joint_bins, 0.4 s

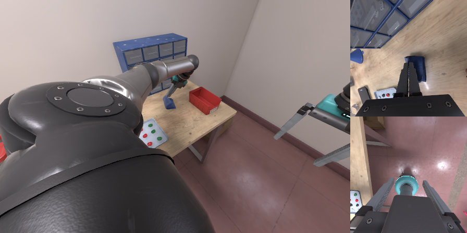R joints 94 18 -83 93 -86 98 -105, 401 5 989, 0 0 -100, 0 -100 0, 80. L joints 60 57 -59 52 49 -102 -125, 360 561 844, -36 37 -86, 81 -33 -48, 2. Torso joints 211. Camera 56 65 1261, 40 56 -72, 82 -58 0

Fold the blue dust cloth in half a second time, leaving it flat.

128 128 128 128 128 128 128 255 132 106 122 98 118 140 118 0 128
